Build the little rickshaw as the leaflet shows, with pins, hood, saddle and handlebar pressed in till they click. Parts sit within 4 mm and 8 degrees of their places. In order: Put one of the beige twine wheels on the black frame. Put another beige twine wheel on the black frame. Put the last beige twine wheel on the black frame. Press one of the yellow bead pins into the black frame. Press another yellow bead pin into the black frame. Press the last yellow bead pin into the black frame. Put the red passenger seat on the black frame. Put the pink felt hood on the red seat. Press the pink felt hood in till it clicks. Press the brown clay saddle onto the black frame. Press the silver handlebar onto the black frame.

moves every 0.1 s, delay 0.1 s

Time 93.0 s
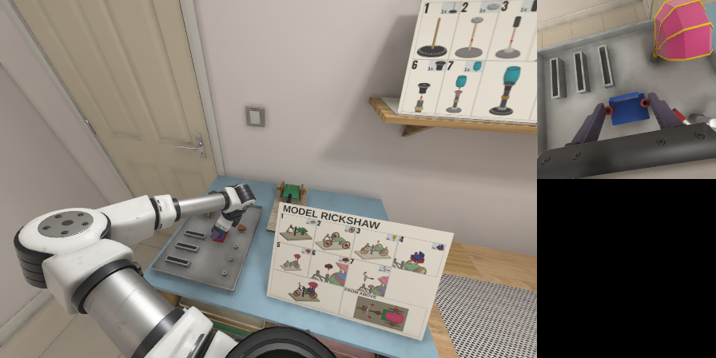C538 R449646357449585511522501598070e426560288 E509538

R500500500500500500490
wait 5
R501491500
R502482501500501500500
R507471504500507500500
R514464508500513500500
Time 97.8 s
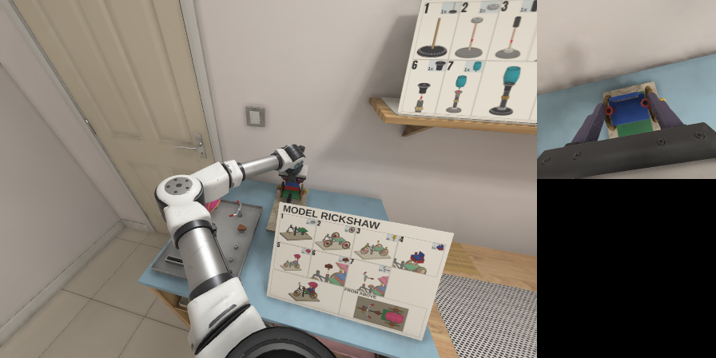C538 R527627411512584553598500478070e453568320 E509538

R500506500
hold
R500501500
hold
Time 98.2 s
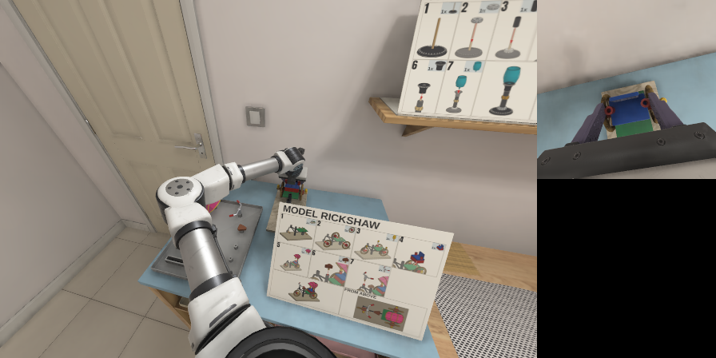C538 R527629411512584553598499478070e453570321 E509538

R500501500500500500511
hold
hold
hold
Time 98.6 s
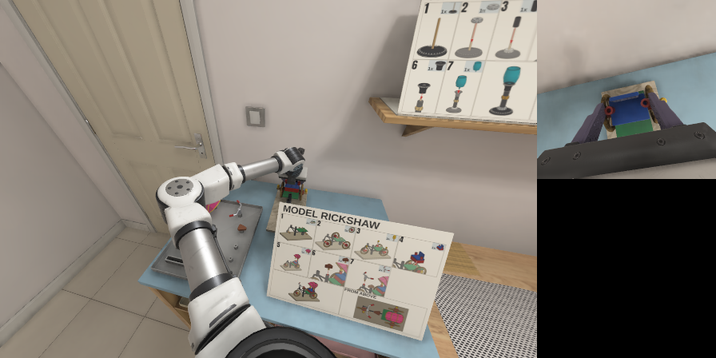C538 R527629411512584553598499478072e453570321 E509538

hold
hold
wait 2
R499494496500500500527
R497488492
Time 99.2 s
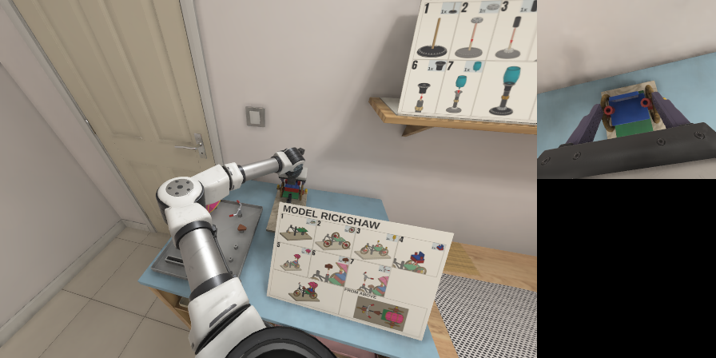C538 R527629411512584553598499478081e453570321 E509538

R492485489
R485486487
R471489485
R458493484
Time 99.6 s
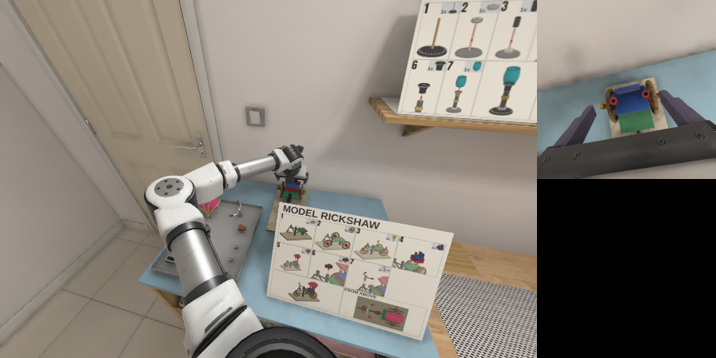C538 R523624407512584553598499478108e449567317 E509538

R450497483
R448498483
R448500484
R448500484
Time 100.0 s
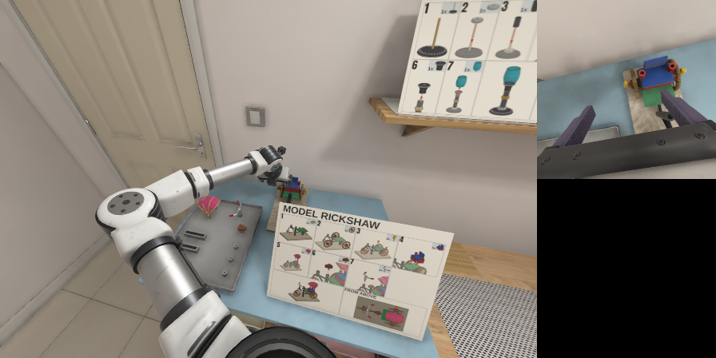C538 R504622400513584553598499478108e435566304 E509538

R448501484499500501500
R447501485
R447502485
R447502485500499500500
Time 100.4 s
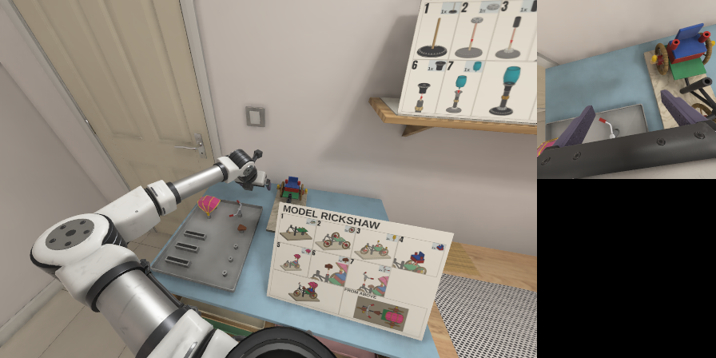C538 R483622393512584553598500478108e425567289 E509538

R447502485
R447503486
R447504486
R447505487
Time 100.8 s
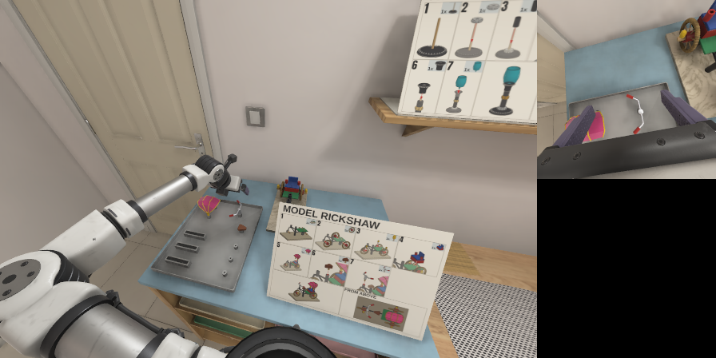C538 R461622386512584553598500479108e418569273 E509538

R448506488
R452508489
R465508493500500501500
R478508498
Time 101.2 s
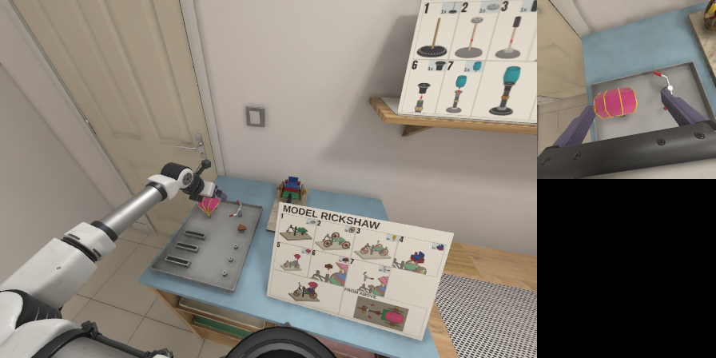C538 R440625381512584553598499479108e415574262 E509538

R491505500
R496502500
hold
R500500500
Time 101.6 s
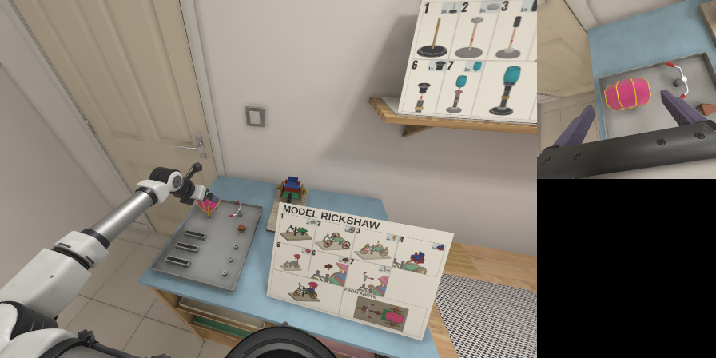C538 R434627380512584553598500478108e414576260 E509538

R501501501
R502506504
R502513508
R504520513499500499500
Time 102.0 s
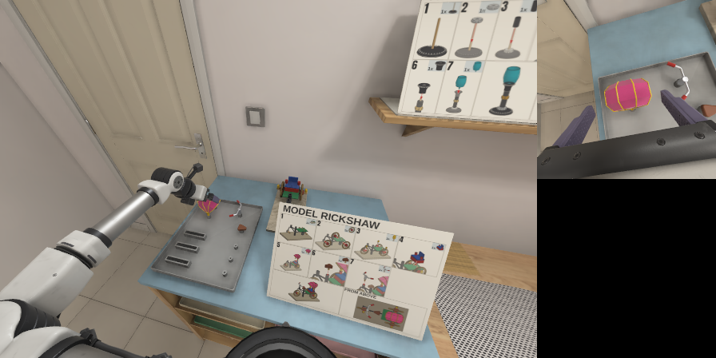C538 R434629381512584553598500479108e414576261 E509538

R505524516
R504522514500500499500
R502515509
R501507504
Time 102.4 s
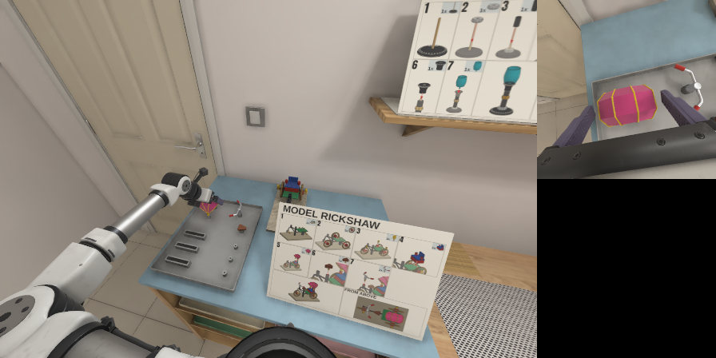C538 R436637387513584552598499479108e415581267 E509538

hold
hold
R500500500500500500460
R500500500500500500460
R500500500500500500460
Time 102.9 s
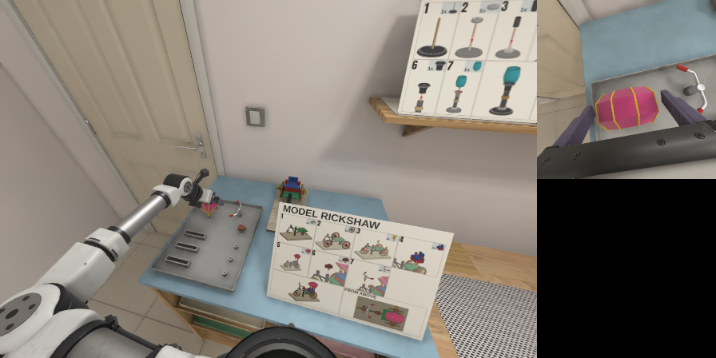C538 R436639388513584553598499479108e416582268 E509538

hold
R500500500500500500468
hold
hold
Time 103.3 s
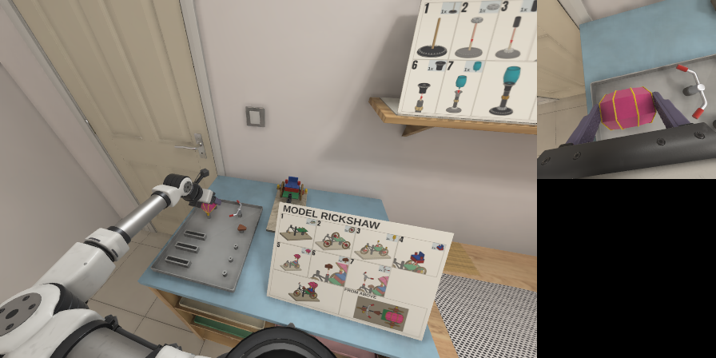C538 R436639388513584553598499479078e416582268 E509538

hold
hold
hold
hold
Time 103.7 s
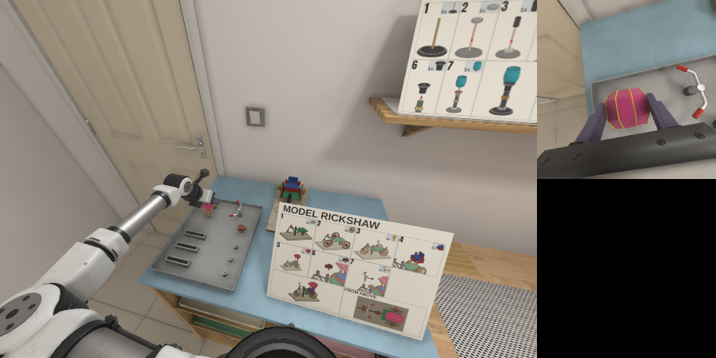C538 R436639388513584553598499479063e416582268 E509538

R500492500
R501485500
R507480502500502500500
R517481504500504500500
R527482507500510500500
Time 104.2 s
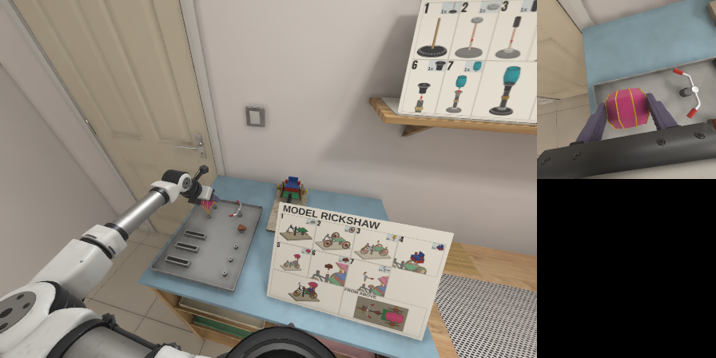C538 R437634388513584553597499478062e416579269 E509538

R534484509500516500500
R538486509500519500500
R539488509500519500500
R539488509500519500500
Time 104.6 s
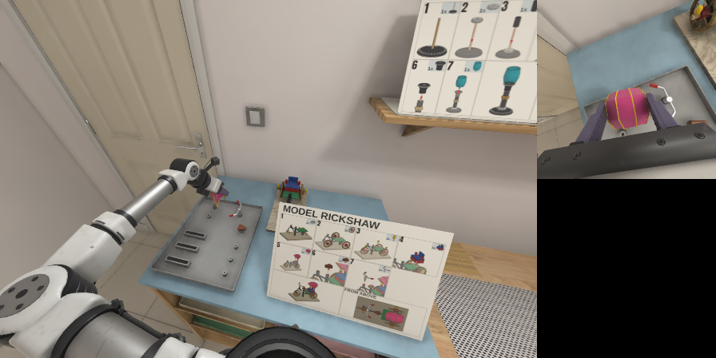C538 R450627391523584549591499459062e418578275 E509538

R538488509500519499500
R538489508500519499500
R538490508500519500500
R539489508500519500500
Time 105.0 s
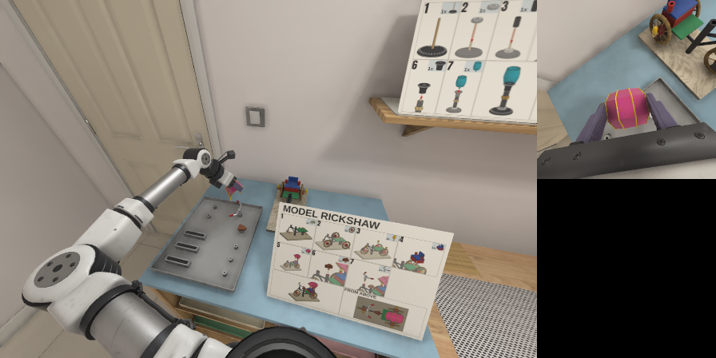C538 R466622395536584541577498436062e421578285 E509538

R539489508500519500500
R538490508500519500500
R538491508500519500500
R538491508500519500500
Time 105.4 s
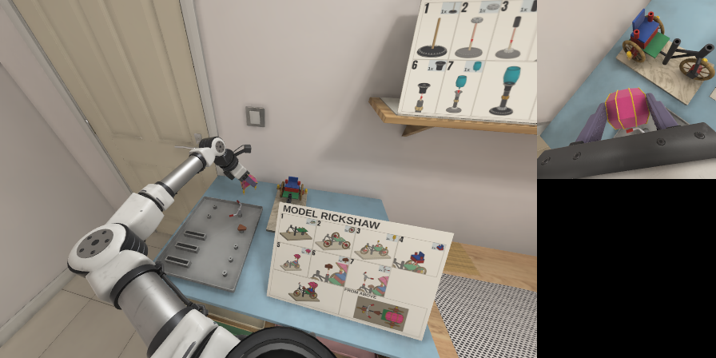C538 R482617398546584529556498417062e428578296 E509538

R538491508500519499500
R538491508500519499500
R538492508500519500500
R538491508500519500500
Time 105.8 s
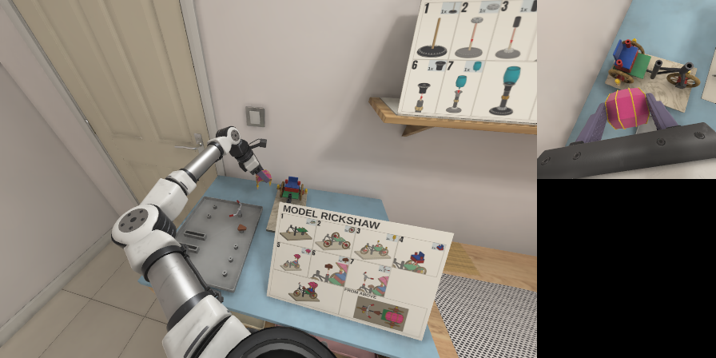C538 R498614402553583515531498405062e438578309 E509538

R537491508500519500500
R537493507500519500500
R538494507501519500500
R538494508501518500500
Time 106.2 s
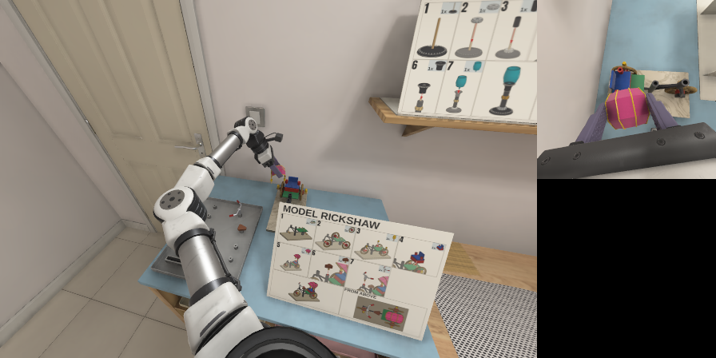C538 R513610405555583500503498400062e453576321 E509538

R536496508500516500500
R529500506500511500500
R520503505500506500500
R510502503
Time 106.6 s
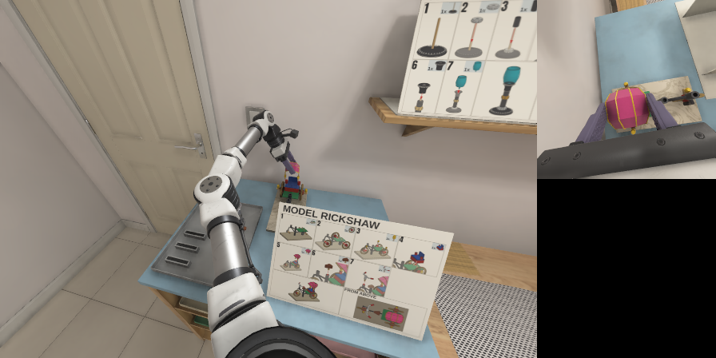C538 R527609408554583488481498402062e471574330 E509538

hold
hold
hold
R498500501
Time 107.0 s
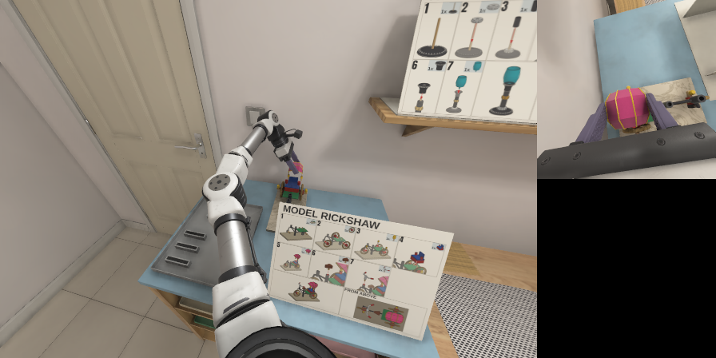C538 R530609409554583487479498402062e474574331 E509538

R496501501
R496501501
R497502501501501501500
R498502500
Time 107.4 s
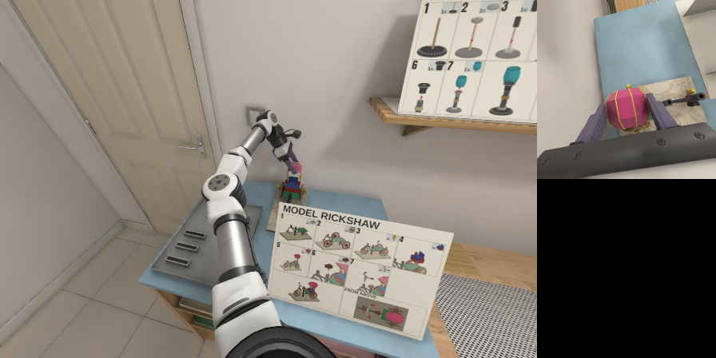C538 R529610410554583487479498402062e474574331 E509538

R499501500
hold
hold
hold
R500502500499500499500
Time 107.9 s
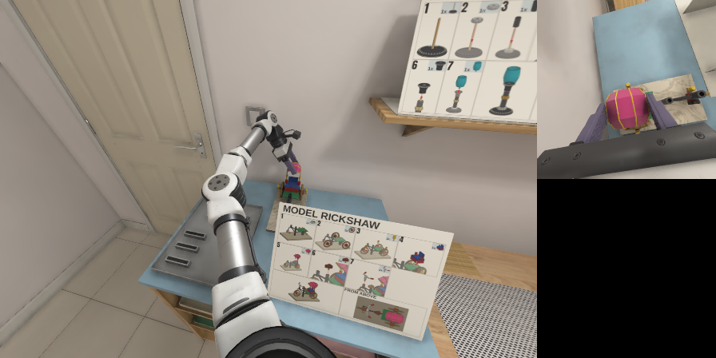C538 R528610410553584487478499402062e473574331 E509538

R499504500
R500506500
R500508500
R500509500
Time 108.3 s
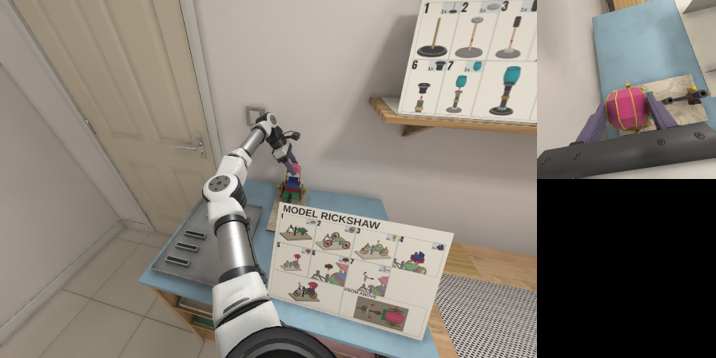C538 R528612410554583487478498402062e474575331 E509538

R499510500
R500506500
hold
R500502500
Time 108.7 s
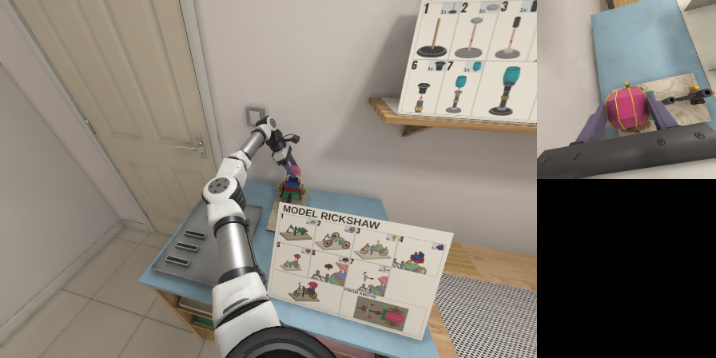C538 R528614410554583487478499402062e473577331 E509538

hold
R500502500500500500538
hold
hold
hold
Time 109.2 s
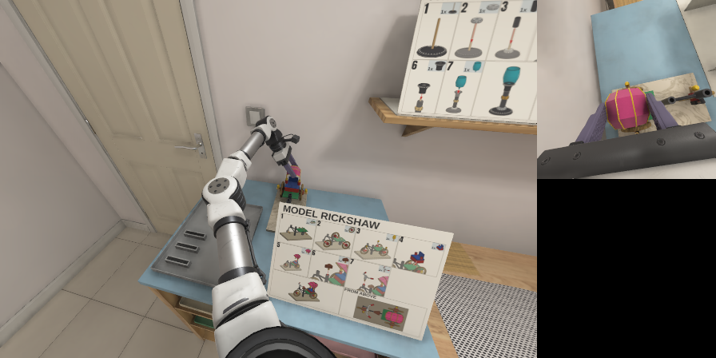C538 R528614410554583487478499402062e473577331 E509538

hold
hold
hold
hold
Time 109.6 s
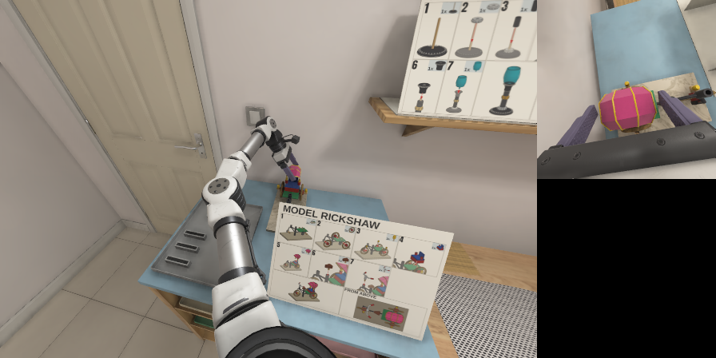C538 R528615409554583487478498402100e473577331 E509538

R500499500
R500491500
R500481499
R501476499
R501478499
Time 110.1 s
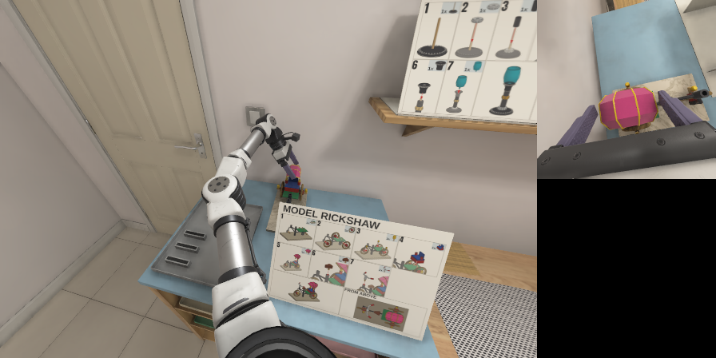C538 R528611409554583487478499402100e473575331 E509538

R501486499
R500495500
hold
R500500500500500500460
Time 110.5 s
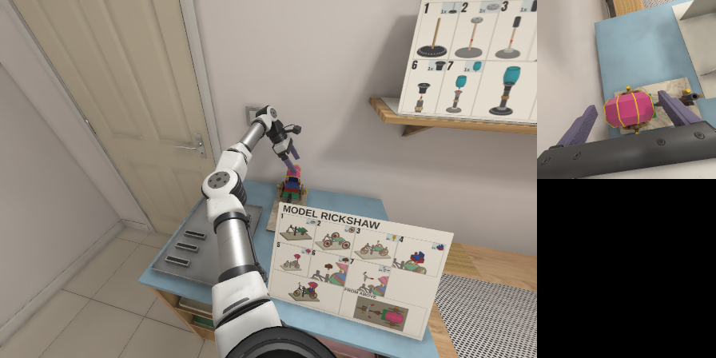C538 R528605409554583487478499402100e474572331 E509538

R500500500500500500460
R500500500500500500460
hold
hold
R500500500500500500460
